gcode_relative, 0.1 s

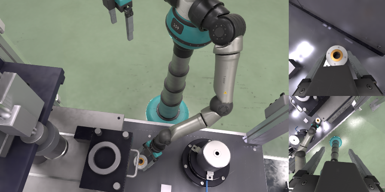R 340 -3 635, 0 0 -100, 0 -100 0, 80. L 484 274 33, 60 -4 -80, -7 -100 -1, 69. Camera 592 442 1150, -28 -36 -89, -79 61 0

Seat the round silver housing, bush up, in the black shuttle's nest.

T2 G91 G1 X-3.3 Y2.7 Z14.2 A-0.2 B0.0 C0.1 S59.5
